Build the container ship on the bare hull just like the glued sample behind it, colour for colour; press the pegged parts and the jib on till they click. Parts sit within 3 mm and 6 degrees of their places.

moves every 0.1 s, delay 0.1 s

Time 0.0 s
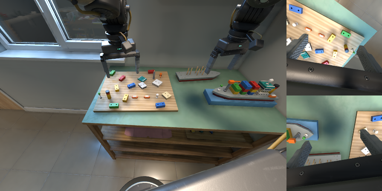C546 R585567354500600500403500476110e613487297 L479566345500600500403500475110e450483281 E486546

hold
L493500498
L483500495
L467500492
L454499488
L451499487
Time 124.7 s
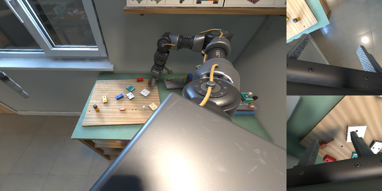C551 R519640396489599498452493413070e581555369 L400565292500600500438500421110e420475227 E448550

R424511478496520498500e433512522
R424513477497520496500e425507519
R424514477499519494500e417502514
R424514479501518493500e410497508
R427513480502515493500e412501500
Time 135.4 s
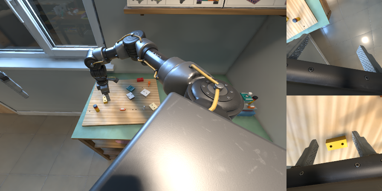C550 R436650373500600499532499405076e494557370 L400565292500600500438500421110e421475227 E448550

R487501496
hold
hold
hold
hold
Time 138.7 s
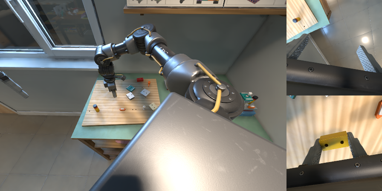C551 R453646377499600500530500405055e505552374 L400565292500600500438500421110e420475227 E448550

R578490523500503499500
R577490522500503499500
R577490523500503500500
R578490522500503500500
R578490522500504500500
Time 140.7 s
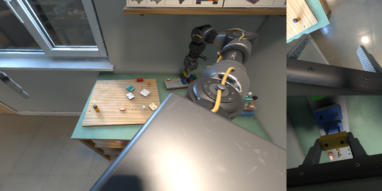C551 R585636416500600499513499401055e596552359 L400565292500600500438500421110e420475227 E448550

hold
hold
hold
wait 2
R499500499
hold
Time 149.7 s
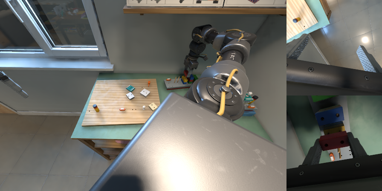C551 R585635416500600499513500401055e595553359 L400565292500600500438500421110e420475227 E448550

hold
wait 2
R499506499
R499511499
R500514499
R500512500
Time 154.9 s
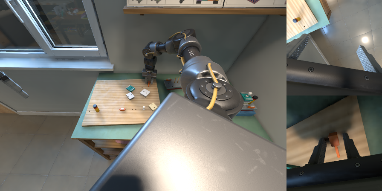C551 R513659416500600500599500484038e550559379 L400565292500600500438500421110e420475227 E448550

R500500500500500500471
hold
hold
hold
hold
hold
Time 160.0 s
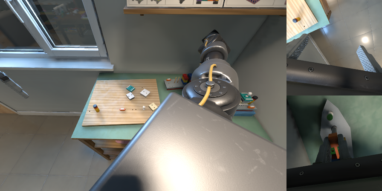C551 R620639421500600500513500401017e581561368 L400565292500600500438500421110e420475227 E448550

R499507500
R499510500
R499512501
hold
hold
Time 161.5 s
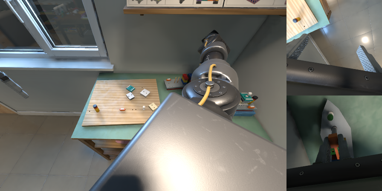C551 R620639421500600499513499401017e580561368 L400565292500600500438500421110e420475227 E448550

R499510500
R499512500
R500512501
R500510502
R500503502
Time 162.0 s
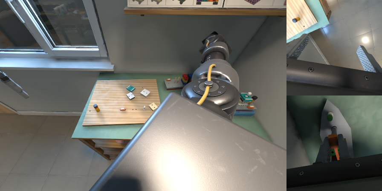C550 R620641421500600500513500401017e583561369 L400565292500600500438500421110e421475228 E448550

R499496501
R499495501
hold
R499496498
hold
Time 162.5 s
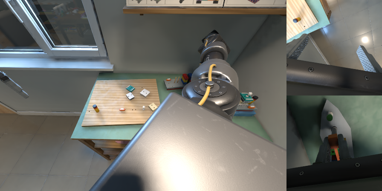C551 R619640421500600500514500401017e580561368 L400565292500600500438500421110e420475227 E448550

R500499499
R500501499500500500500
hold
hold
hold
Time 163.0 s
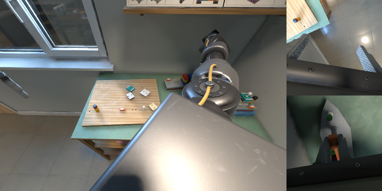C551 R620640421500600500514500401017e581561368 L400565292500600500438500421110e420475227 E448550

hold
R500503499
R500508500
R500511499
R499510499
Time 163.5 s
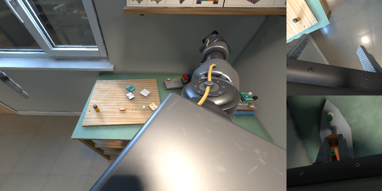C551 R620641421500600500513500401017e582561368 L400565292500600500438500421110e420475227 E448550

R499510500
R499509500
R500502500
R499495500
R500493500
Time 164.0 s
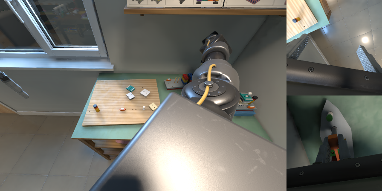C550 R620641421500600500513500401017e582561368 L400565292500600500438500421110e420475227 E448550

hold
R499495498
hold
hold
hold
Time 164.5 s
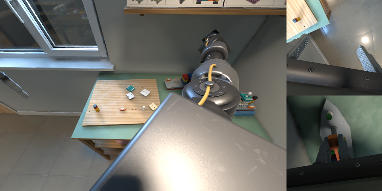C550 R620639421500600501514501401017e581561369 L400565292500600500438500421110e420475227 E448550

hold
hold
R500501500
R500502500
R500504500
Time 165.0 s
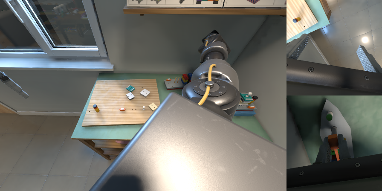C551 R620640421500600500513500401017e581561368 L400565292500600500438500421110e420475227 E448550

R500506500
R500505500
R500500500
R500500500
hold
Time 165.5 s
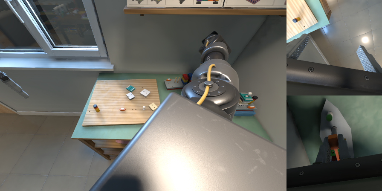C550 R620641421500600500513500401017e582561368 L400565292500600500438500421110e420475227 E448550

hold
hold
hold
R500500500500500500511
R501500500
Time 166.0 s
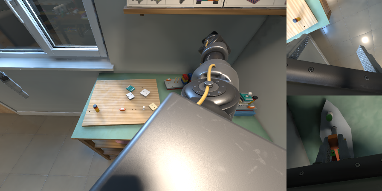C551 R620641421500600500514500401017e581561368 L400565292500600500438500421110e420475227 E448550

hold
hold
hold
R500495499
R500487500
R500480501
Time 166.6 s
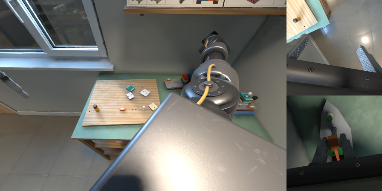C551 R620641421500600500514500401028e581562368 L400565292500600500438500421110e420475227 E448550

R499477501
R499483500
R499491499
hold
hold
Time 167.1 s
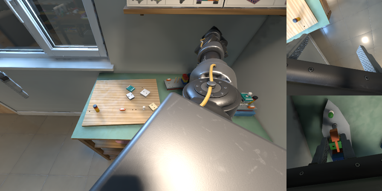C551 R620633421500600500514500401028e578562370 L400565292500600500438500421110e420475227 E448550

hold
R500500500500500500472
hold
hold
hold
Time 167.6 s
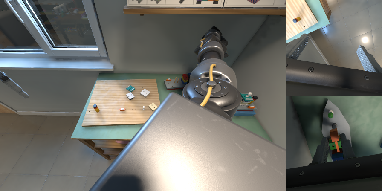C551 R620633421500600500514500401020e578562370 L400565292500600500438500421110e420475227 E448550

hold
hold
hold
R500502499
R499505500
R499507500
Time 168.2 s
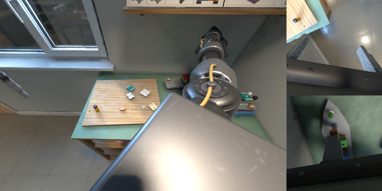C551 R620633421500600500514500401000e578562370 L400565292500600500438500421110e420475227 E448550

R500508500
R501507499
R500507499
R500510500
R500512501
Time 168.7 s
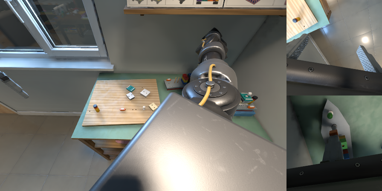C550 R620635421500600501513501401000e579562370 L400565292500600500438500421110e420475228 E448550

R500512502
R500510502
R500503502
R500496502
R500490502
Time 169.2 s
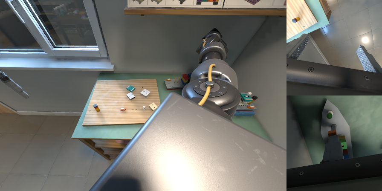C550 R620635422500600501513501401000e579562370 L400565292500600500438500421110e420475228 E448550

R500485500
R499487498
hold
hold
hold
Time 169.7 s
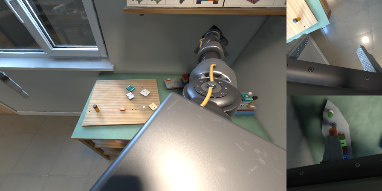C550 R620631421500600500513500401000e577562371 L400565292500600500438500421110e420475227 E448550

hold
hold
hold
Re502496500
R500499500e505491499
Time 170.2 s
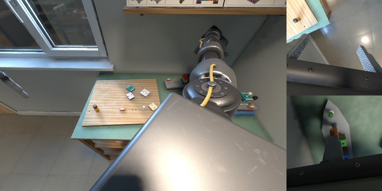C551 R620631421500600500514500401000e577562370 L400565292500600500438500421110e420475227 E448550

Re506490497
Re506491498
hold
hold
hold
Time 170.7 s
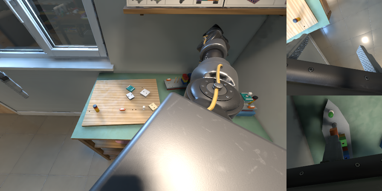C551 R620631421500600500514500401000e579558369 L400565292500600500438500421110e420475227 E448550

hold
hold
R495496499504500507535
R490492499508500514500
R484488497511500519500
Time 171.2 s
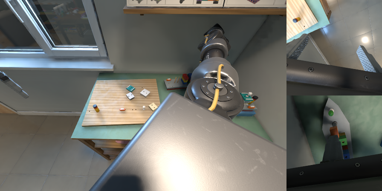C551 R619631421495600503514503401000e580558369 L400565292500600500438500421110e420475227 E448550

R481490494510500519500
R478496491507501516500e541490473
R478498491505500512500e553495463
R478498492504499509500e554503456
R474498490504499508500e549512454
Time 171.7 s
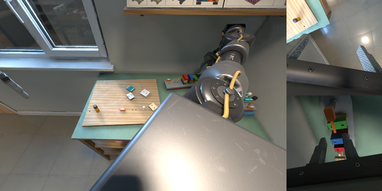C551 R610629419471594516510519402035e595554359 L400566292500600500438500421110e420475227 E448550

R464501484503500508500e544515453
R450504478501501508500e537516454
R440506472499500506500e529509463
R433509468496500505500e519501473
R428510465495500504500
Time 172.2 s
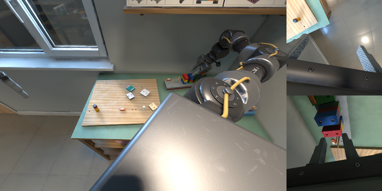C551 R590629411461590518508523403035e614559339 L400565292500600500438500421110e420475227 E448550

R426513463493500503500
R425514463493499503500
R426516463492499503500e493511509
R426516463491499503500e488509516
R426515463490500502500e482505525
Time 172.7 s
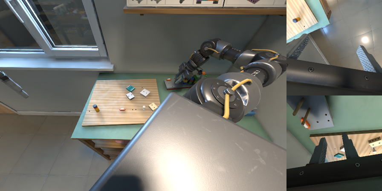C551 R559634396458590511508515401035e616562335 L400565292500600500438500421110e420475227 E448550

R426515462490499501500e478498530
R427516462489499499500e469491540
R429516462489499496500e458478550
R429515463490500492500e441470559
R429515461491499489500e424470562
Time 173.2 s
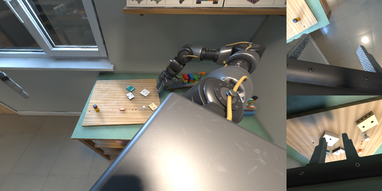C551 R522641379460591496508499400035e604560351 L400565292500600500438500421110e420475227 E448550

R431513462494500485500e408480559 Le500499500
R432514462496500483500e395488552
R431514462499500482500e382493543
R431513465503500483500
R434511468505501485500
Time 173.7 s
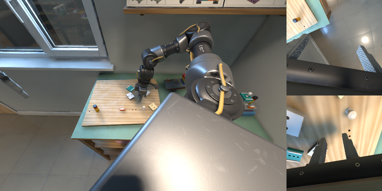C551 R490648362483598490507491401035e562551376 L400565292500600500438500421110e420475227 E448550

R438510470506501488500
R448508475506501491500
R462506481505500494500
R478503490503500497500
R491502496
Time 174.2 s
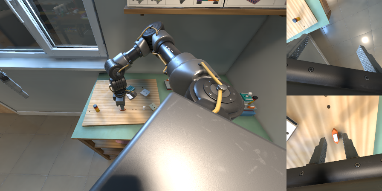C550 R466652351499600499505499400035e515552377 L400565292500600500438500421110e421475227 E448550

R499501499
R501500500500500500500
hold
R500503500
R500512501500501500500e497505499
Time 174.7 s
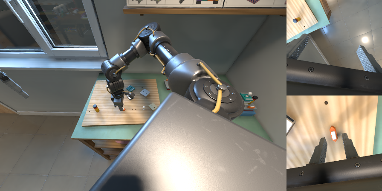C551 R465652350500600500505500400035e510552376 L400565292500600500438500421110e420475227 E448550

R501520502
R501521502
R501516501
R500508500
hold
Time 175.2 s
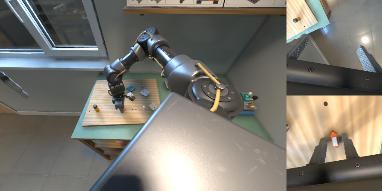C551 R465659351500600499504499400035e509556376 L400565292500600500438500421110e420475227 E448550

hold
R500500499
R500500500500500500473
hold
R500500500
hold
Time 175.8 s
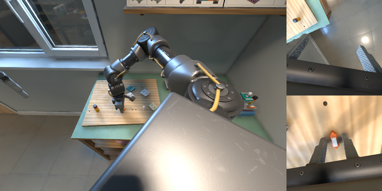C551 R465660351500600499504499400031e509557376 L400565292500600500438500421110e420475227 E448550

hold
hold
R500499500
R500491500
R500480500
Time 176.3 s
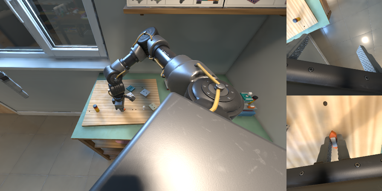C551 R465659351500600500504500400014e509557376 L400565292500600500438500421110e420475227 E448550

R504469502
R510465505
R523472513
R538484522500499500500e544487508
R554496531e562493509
